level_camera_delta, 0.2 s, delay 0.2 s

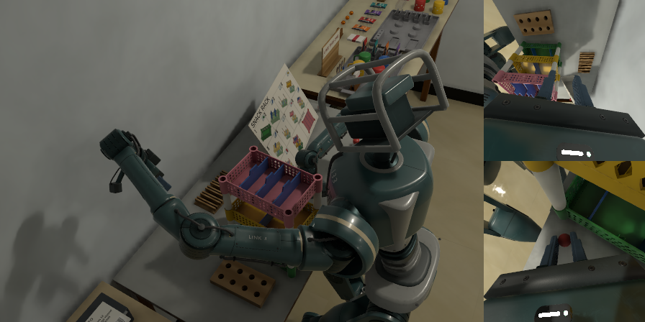R 122 1239 960, 6 85 -53, -99 0 -11, 23. L -312 872 828, 29 93 24, -64 0 77, 34. Base. Camera 1291, -7 70 71, 99 10 0

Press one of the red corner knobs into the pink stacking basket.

R502411500500493501477 L500500500
